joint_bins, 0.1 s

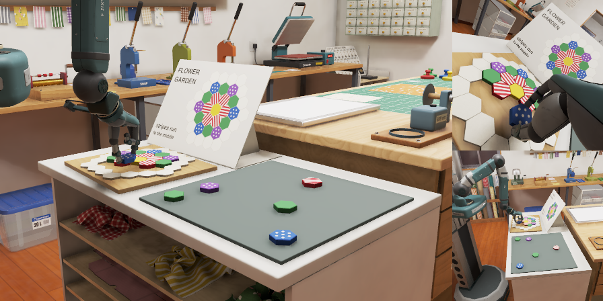R joints -41 55 131 -49 6, 373 295 62, 3 11 -99, 81 58 9, 25, tips 15 19 125, 15 72 125, 7 45 65. Torso joints 748. Base. Camera 137 -961 399, 36 90 -25, 92 -38 -1

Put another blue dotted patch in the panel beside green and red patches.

119 129 123 131 129 24 128 128 128 128 128 128 128 128 128 128 128 128 128
